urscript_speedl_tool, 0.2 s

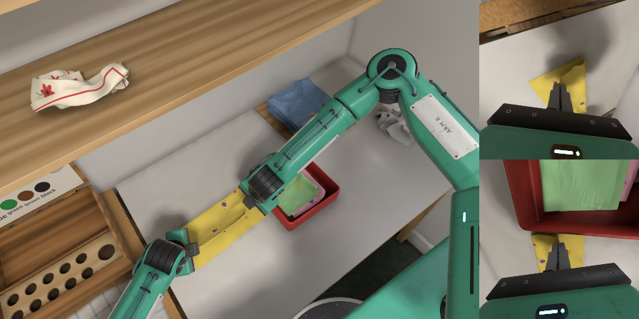R -18 889 472, -18 95 25, 65 31 -69, 2. L -196 891 336, 7 89 45, -17 -43 89, 2. Base. Camera 938, -5 81 58, 100 7 0

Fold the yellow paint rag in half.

speedl(in_tool([-0.014, 0.070, 0.044, 0.14, 0.39, -0.09]), a=5) # right
rq_move(255) # right
speedl(in_tool([-0.016, -0.073, 0.041, -0.15, 0.16, 0.21]), a=5) # left
rq_move(254) # left
set_base([0.000, 0.000, 0.00])
